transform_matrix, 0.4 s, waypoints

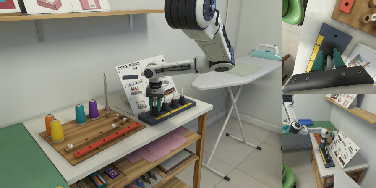R 583 -387 865, 0 0 -100, 98 18 0, 30. Base. Camera 176 641 1396, 40 -84 -38, -91 -42 -2
matrix: -0.182 0.983 -0.005 0.583 0.983 0.182 0.002 -0.387 0.003 -0.004 -1.000 0.865; gripper: 0.030
base: 0.000 0.000 0.000

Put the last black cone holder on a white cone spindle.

matrix: -0.182 0.983 -0.004 0.583 0.983 0.182 0.001 -0.387 0.002 -0.004 -1.000 0.862; gripper: 0.046
